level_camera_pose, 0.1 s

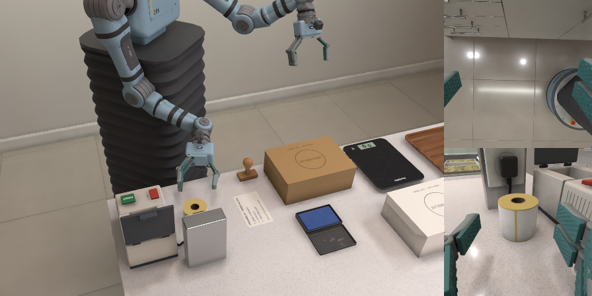R -69 831 883, -3 11 -99, -100 1 3, 85. L 312 696 1359, 13 91 -39, -93 -2 -36, 120. Camera 1780, 0 62 78, 100 0 0
R483708471497511401400501503085 L578674590513591461407498464120

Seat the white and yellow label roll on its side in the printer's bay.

hold
